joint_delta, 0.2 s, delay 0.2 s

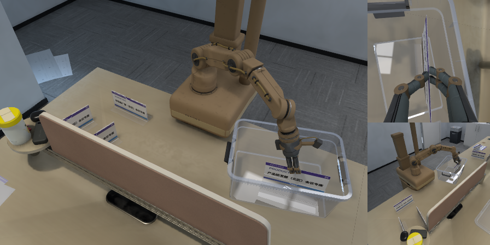R joints -59 59 49 -4 56 29, 298 461 170, 10 42 -90, 98 13 17, 0, tips 0 -4 120, 10 4 122, -10 3 122. Torso joints 429. Camera 955 431 949, -61 -36 -71, -50 87 -1

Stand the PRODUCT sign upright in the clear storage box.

R493547447476520510500t500524484i500477485m500477485
